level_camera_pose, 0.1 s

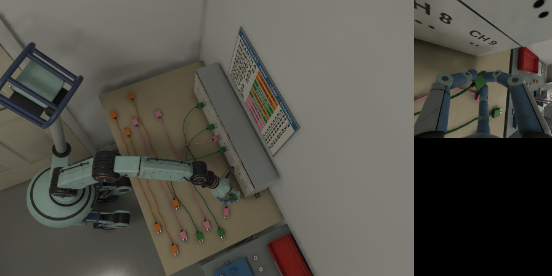R 238 1415 268, 67 71 -22, 7 -35 -93, 20, tips 0 -20 146, 10 5 143, -18 13 146. Base. Camera 1478, 8 93 35, 100 -8 0
R559854317567571478507465407020t500500500i500500500m500500500 B500500500

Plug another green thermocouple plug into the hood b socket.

R555848324569571483513465407005t500505498m504492497
